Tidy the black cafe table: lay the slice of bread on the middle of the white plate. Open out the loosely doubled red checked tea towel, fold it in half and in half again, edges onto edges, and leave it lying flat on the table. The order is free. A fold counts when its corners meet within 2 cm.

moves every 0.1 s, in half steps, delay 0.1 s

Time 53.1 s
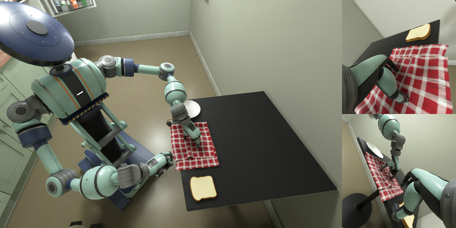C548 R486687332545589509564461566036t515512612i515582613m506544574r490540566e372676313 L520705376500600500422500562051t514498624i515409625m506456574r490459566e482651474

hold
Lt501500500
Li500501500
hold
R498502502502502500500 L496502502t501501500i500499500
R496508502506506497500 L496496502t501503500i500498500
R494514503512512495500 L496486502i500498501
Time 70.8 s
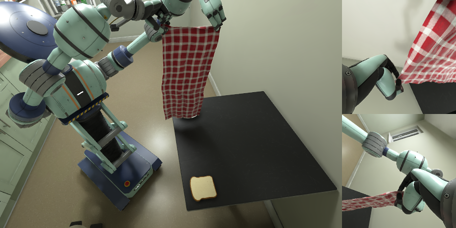C548 R495566412569572504524472593000t517537606i519550608m506545563r490543556e392575359 L541568417549587506488500599000t517463606i519449608m507456566r490458559e472585468

R500536440493506511500 L502536441
R504544421491508511500 L504544425498500502500
R505548413491506511500 L505548417
R503548413491504511500 L503550413500500502500
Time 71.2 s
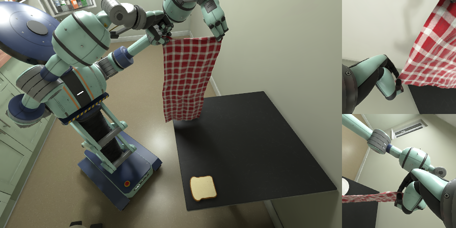C548 R496573399564577497530479593000t517537606i519550608m506545563r490543556e392577352 L542575406547588506488500599000t517463606i519449608m507456566r490458559e474588463

R503552413491504509500 L503554415500500500500
R503554417493504507500e513534467 L504556419
R504560419492502505500e512536465 L504562421
R504564425492498503500e514544462 L504566425500500498500
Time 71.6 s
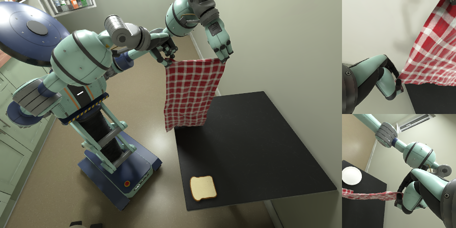C548 R498585380558581491534486593000t517537606i519550608m506545563r490543556e392581343 L545586387547588506488500599000t517463606i519449608m507456566r490458559e476593453

R504570427494498503500e516550462 L503570429
R503574431494500503500 L501574434
R501578438494500503500 L501580438
R502580441494500503500 L500582444e501538448
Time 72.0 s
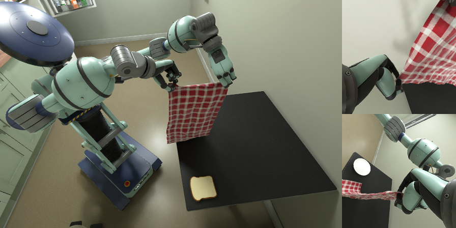C548 R500600364557581488533491594000t517537606i519550608m506545563r490543556e391588332 L547601370548588507487499599000t517463606i519449608m507456566r490458559e478600445

R502584443494500503500 L498586446498502500500e499538450
R503586447496498502500 L501584450
R501586454496498502500 L499586456498500502500
R502582460494498501500e515552486 L498584462
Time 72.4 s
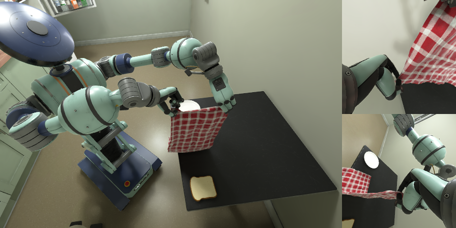C548 R501618351555582485532495595000t517537606i519550608m506545563r490543556e390598323 L548619358548588506488500599000t517463606i519449608m507456566r490458559e479608440

R499574470494498501500e513544493 L497576472
R498564480496500500500 L496564482498500500500
R497552488496500502500 L495550490
R495538492 L493538495
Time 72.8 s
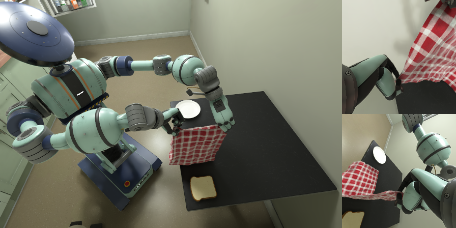C548 R502635343555582483531498595000t517537606i519550608m506545563r490543556e389606318 L549636350547588506487500599000t517463606i519449608m507456566r490458559e480616436

R496520498498498500500 L494520501
L494506503
hold
R494498503
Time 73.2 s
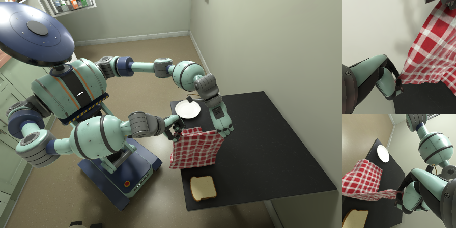C548 R502640342555582483530500595000t517537606i519550608m506545563r490543556e390609317 L550642349547588506487500599000t517463606i519449608m507456566r490458559e481619436

hold
L494498505
hold
hold
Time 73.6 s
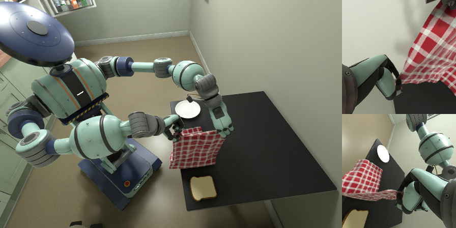C548 R502640342555582483530500595000t517537606i519550608m506545563r490543556e390609317 L550642349547588506487500599000t517463606i519449608m507456566r490458559e480619436

R494482519502502500500 L492478521
R492464535506502497500 L492458537
R490444555508502495500 L490434555
R487432566508502495500e513474525 L489422566
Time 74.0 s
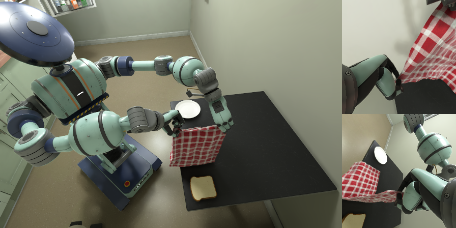C548 R502636347555582485531497595000t517537606i519550608m506545563r490543556e389607317 L549636353547588506487500599000t517463606i519449608m507456566r490458559e481618440

R485424572508502497500 L489414572
R487422572510502495500 L490414573
R488426574510502495500 L490416573e494462517
R487422572508502497500 L490416573t501495498m500500499r500500499
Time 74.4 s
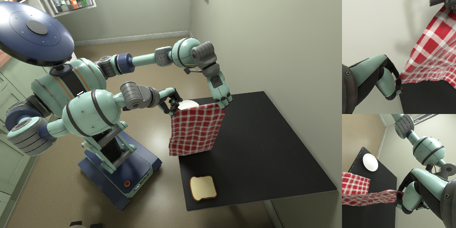C548 R500620362557581489532490594000t517537606i519550608m506545563r490543556e389599321 L547618368546588505488500599000t517463606i519449608m507456566r490458559e482611450

R488420574508502497500 L490416573i501505497
R486420576508500495500e517472548 L488418576502500500500t501494497i501506497m500500498r500499498
R486420574506500495500e516468553 L490418575t501493497
R486418574506500497500 L490418575i501507496m500499498
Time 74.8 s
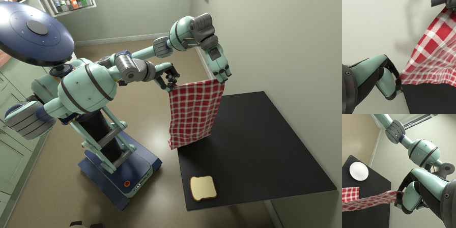C548 R498603377559580493533484593000t517537606i519550608m506545563r490543556e390590329 L545601384547588506488500599000t517463606i519449608m507456564r490457557e481603459

R486418578506500497500 L488418576
R486422578504500496500 L488422578t501492496r500500499
R486426578504498496500 L488426578
R486432576504498496500 L488432576
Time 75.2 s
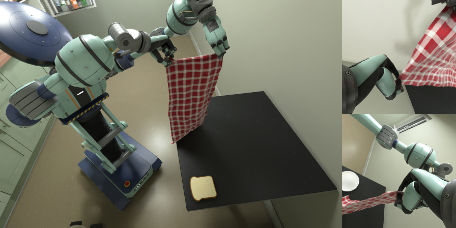C548 R496586393561579495533480592000t517537607i519550608m506545563r490543556e391581341 L543584400546588505488500599000t517463606i519449608m507455563r490457556e477595464

R485440570 L489442570
R486450562502500496500e513490565 L488452562
R487462550 L489464549
R490472537502498498500 L492474537
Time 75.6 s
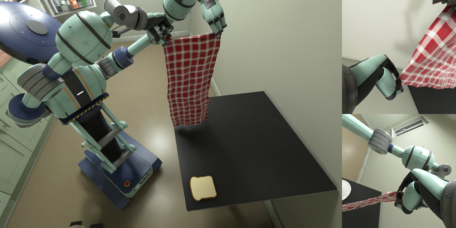C548 R495574408562578497532478592000t517537607i519550608m506545563r490543556e392576355 L541572414546589505488500599000t517463606i519449608m507455563r490457556e474588467

R492486519 L494486519
hold
L496502500
hold
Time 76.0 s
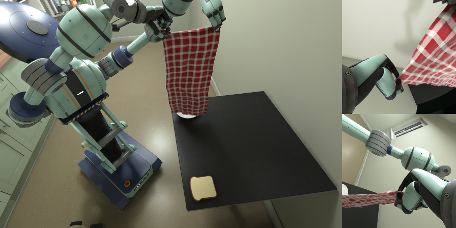C548 R494571411563578498531477592000t517537607i519550608m506545563r490543556e392575360 L541569418546588505488500599000t517463606i519449608m507455563r490457556e472585467

hold
hold
hold
hold
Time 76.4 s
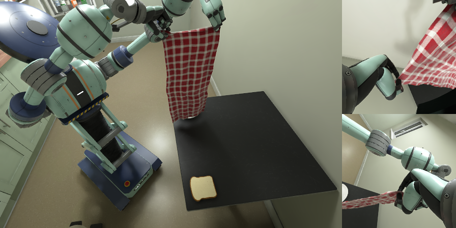C548 R494571411563578498531477592000t517537607i519550608m506545563r490543556e392575360 L541569418546588506488500599000t517463606i519449608m507455563r490457556e472585467

hold
hold
hold
hold
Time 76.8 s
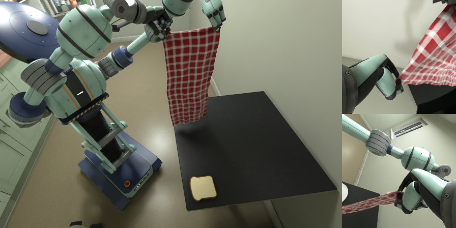C548 R494571411563578498531477592000t517537607i519550608m506545563r490543556e392575360 L541569418546588506488500599000t517463606i519449608m507455563r490457556e472585467

hold
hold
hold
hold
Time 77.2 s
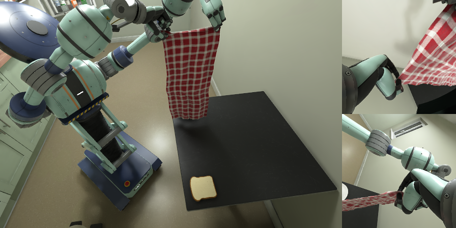C548 R494571411563578498531477592000t517537607i519550608m506545563r490543556e392575360 L541569418546588506488500599000t517463606i519449608m507455563r490457556e472585467

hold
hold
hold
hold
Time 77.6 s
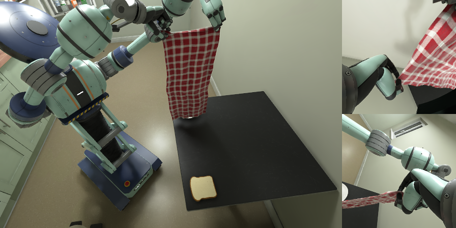C548 R494571411563578498531477592000t517537607i519550608m506545563r490543556e392575360 L541569418546588506488500599000t517463606i519449608m507455563r490457556e472585467

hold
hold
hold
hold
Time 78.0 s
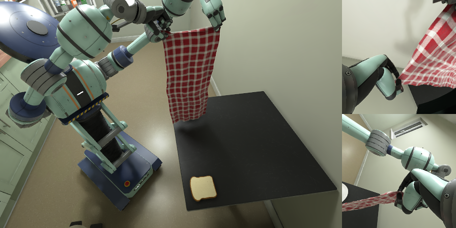C548 R494571411563578498531477592000t517537607i519550608m506545563r490543556e392575360 L541569418546588506488500599000t517463606i519449608m507455563r490457556e472585467

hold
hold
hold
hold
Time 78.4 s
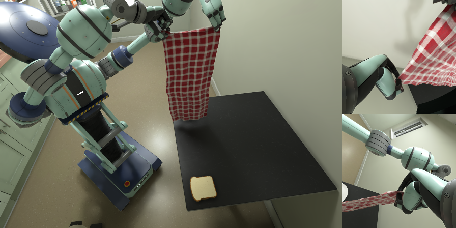C548 R494571411563578498531477592000t517537607i519550608m506545563r490543556e392575360 L541569418546588506488500599000t517463606i519449608m507455563r490457556e472585467

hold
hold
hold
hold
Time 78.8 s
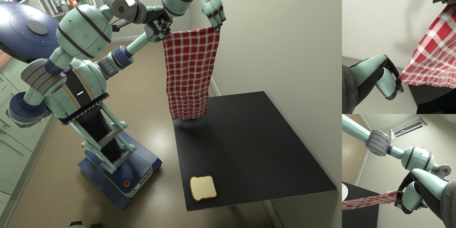C548 R494571411563578498531477592000t517537607i519550608m506545563r490543556e392575360 L541569418546588506488500599000t517463606i519449608m507455563r490457556e472585467

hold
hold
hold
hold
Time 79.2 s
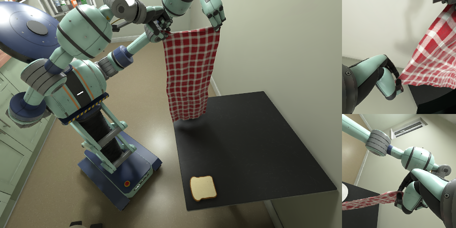C548 R494571411563578498531477592000t517537607i519550608m506545563r490543556e392575360 L541569418546588506488500599000t517463606i519449608m507455563r490457556e472585467

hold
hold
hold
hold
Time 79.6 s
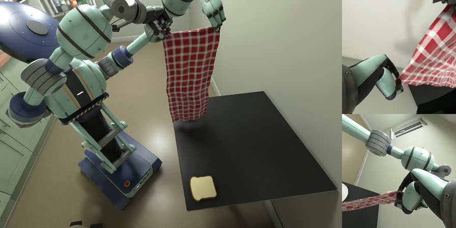C548 R494571411563578498531477592000t517537607i519550608m506545563r490543556e392575360 L541569418546588506488500599000t517463606i519449608m507455563r490457556e472585467

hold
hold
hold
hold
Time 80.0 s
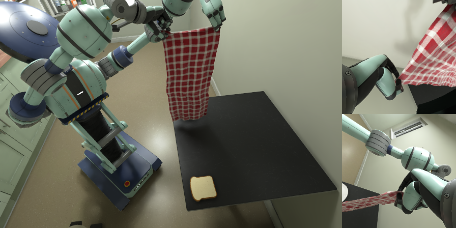C548 R494571411563578498531477592000t517537607i519550608m506545563r490543556e392575360 L541569418546588506488500599000t517463606i519449608m507455563r490457556e472585467

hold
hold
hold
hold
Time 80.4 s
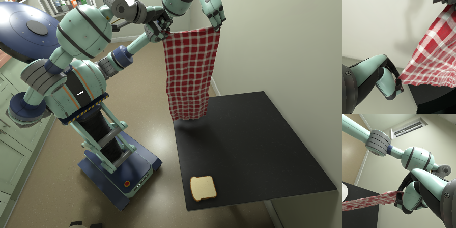C548 R494571411563578498531477592000t517537607i519550608m506545563r490543556e392575360 L541569418546588506488500599000t517463606i519449608m507455563r490457556e472585467

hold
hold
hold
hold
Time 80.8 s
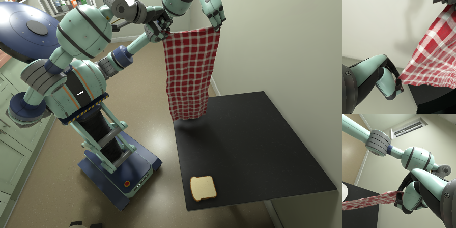C548 R494571411563578498531477592000t517537607i519550608m506545563r490543556e392575360 L541569418546588506488500599000t517463606i519449608m507455563r490457556e472585467

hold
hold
R494500499 L496502498
R494508483498502500500 L494512483
R496520462496504502500 L496526462
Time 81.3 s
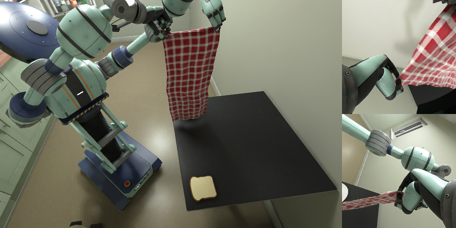C548 R494571411563578498531477592000t517537607i519550608m506545563r490543556e392575360 L541569418546588506488500599000t517463606i519449608m507455563r490457556e472585467

R499532438496504504500 L500538440500500498500e512518465
R504540421494502505500 L502546421
R505546411492502505500 L503550413500500500500
R505550413492502505500 L503552411t501494497i501506497
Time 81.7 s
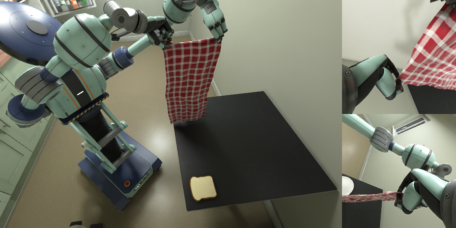C548 R495577399561579494533481592000t517537607i519550608m506545563r490543556e391577351 L542576406547588506488500599000t517463606i519449608m507455563r490457556e474589464

R505552413492500503500e509538453 L503554415t501496498i501504498
R505556417494500503500e510540457 L504556419i501503498m500501501r500500501
R504558421494500503500e512544461 L504560421m500501502r500501502
R504564425494498503500e514550462 L502566425
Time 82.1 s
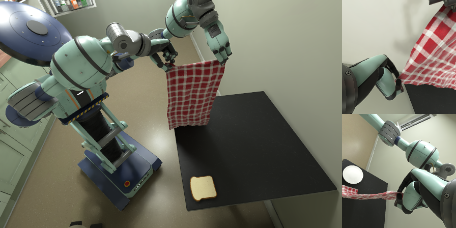C548 R497589379559580490534486593000t517537607i519550608m506545563r490543556e390582339 L544587386547588506487499599000t517463606i520449608m507455563r490457556e476594455

R504568427492498503500 L503572429m500500502
R505574433494500503500 L503574435r500500501
R504578439494500503500 L502580439498502500500
R504580441494500503500 L500582444
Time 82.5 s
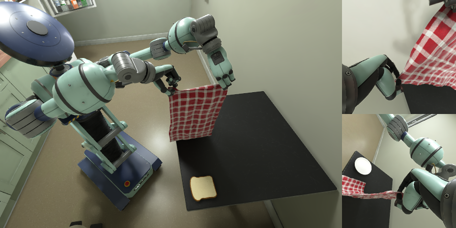C548 R499604363557581487533491594000t517537607i519550608m506545563r490543556e390590328 L546602370547588507487499599000t517463606i520448608m507455565r490458558e478601446

R504584445494500503500e514556476 L501584448e499538448
R503586447e514554478 L499584450
R501584454496498500500e514558482 L499584456
R502582460494498501500e519558490 L498584462
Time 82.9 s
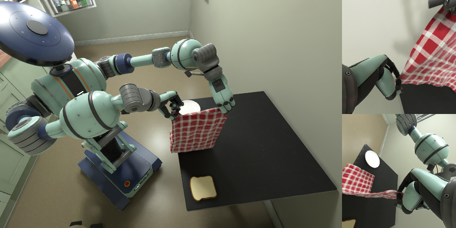C548 R501622351556581485533495594000t517537606i519550608m506545563r490543556e389599320 L548621358547588506488500599000t517463606i520448608m507455566r490458558e480609441

R501574472494498503500 L497574472
R500562480496498502500 L496562482498500500500
R497552488496498500500 L495550490
R495538494496500500500 L496538496
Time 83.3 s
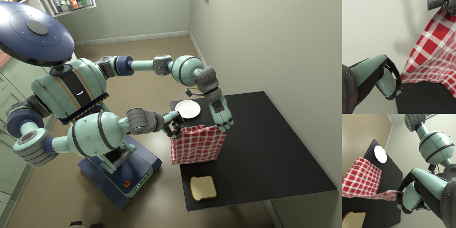C548 R502639343555582484531498595000t517537606i519550608m506545563r490543556e389608316 L549637350547588506488500599000t517463606i520448608m507455566r490458558e481617438

R496520498 L496520500
L494506503
hold
hold
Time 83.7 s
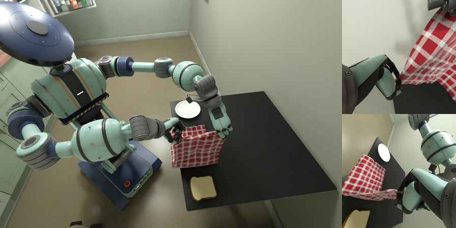C548 R502644342555582482531500595000t517537606i519550608m506545563r490543556e389611315 L549643349547588506488500599000t517463606i520448608m507455566r490458558e481620438

hold
hold
L496496504
hold
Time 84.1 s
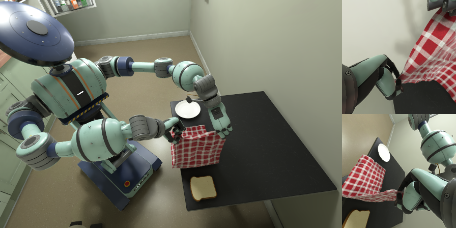C548 R502644342555582482531499595000t517537606i519550608m506545563r490543556e389611315 L549643349547588506488500599000t517463606i520448608m507455566r490458558e481620438

R494498503
hold
hold
hold
hold
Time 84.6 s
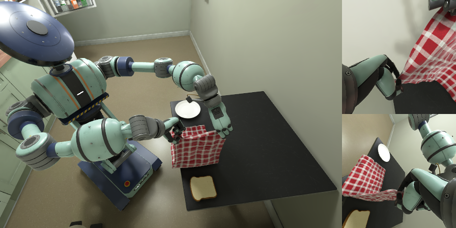C548 R502644342555582482531499595000t517537606i519550608m506545563r490543556e389611315 L549643349547588506488500599000t517463606i520448608m507455566r490458558e481620438

hold
hold
hold
R495518507500498500500 L493520509
R491540511500496500500 L490544517
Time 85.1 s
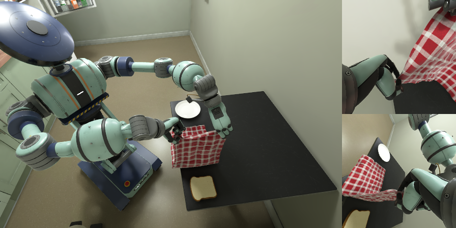C548 R502644342555582482531499595000t517537606i519550608m506545563r490543556e389611315 L549643349547588506488500599000t517463606i520448608m507455566r490458558e481620438

R488560523498496502500e513534505 L489562529
R488566535498496502500 L488568539
R485568550500494502500 L486570554e511542545
R484568558500494502500 L484568562i500504498e508534553
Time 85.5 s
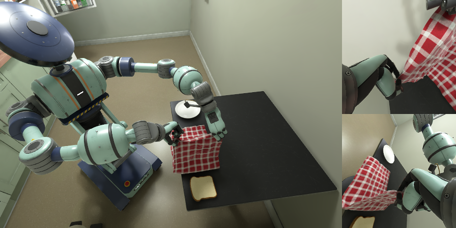C548 R500658348555582484528500596000t517537606i519550608m506545563r490543556e389615314 L547657355547588506488500599000t517463606i520448608m507455566r490458558e484627447

R483566564500494502500 L483566566t501495498i500505498e504536556
R483568568500492502500 L483568568i501505497m500500499r500500499
R485562568500492502500 L485564570t501494497i501506497m500500498r500499498
R483564570500494502500e525536524 L483564570t501493497i501506496
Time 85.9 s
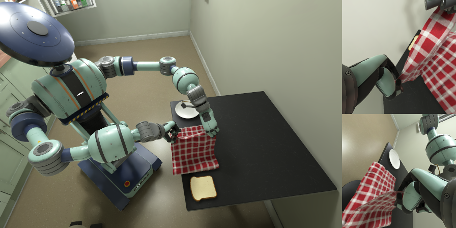C548 R498672361554583487523500597000t517537606i519550608m506545563r490543556e391621315 L545672369547588506488500599000t517463606i519449608m507455565r490458558e485634464

R483562570500494502500e527536527 L483564570t501494497m500500498
R483562568500494502500e525540528 L483564568i501505497
R483564566500494502500e527548529 L485564568t501496498i501503498
R485560564500494502500e525546530 L487562564m500500501r500501501
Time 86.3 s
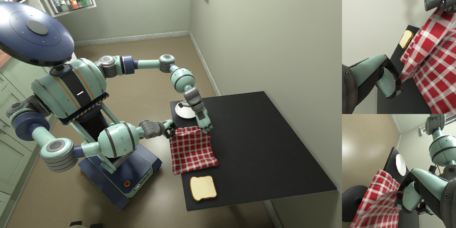C548 R495687376553584490518500598000t517537606i519550608m506545563r490543556e395625319 L542686384547588506488500599000t517463606i519449608m507455563r490457556e483640479

R484552560500494500500 L486554558m500500502
R485546552500494500500 L487548550r500501502
R488536543 L490536541m500500502
R490532535 L492532535
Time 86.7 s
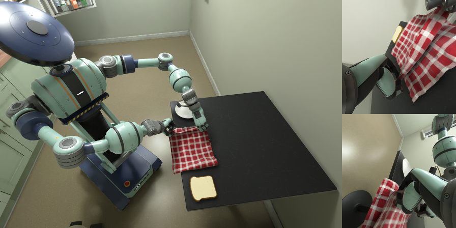C548 R492698388553585493514500599000t517537606i519550608m506545563r490543556e399630324 L539698396547588506488500599000t517463606i520448608m507455565r490458558e480643490

R492530535500498500500e510554519 L492530535
R491530533e508562517 L493528533
R491526527e506556515 L495526527
R494516521e503544514 L496520519498498500500
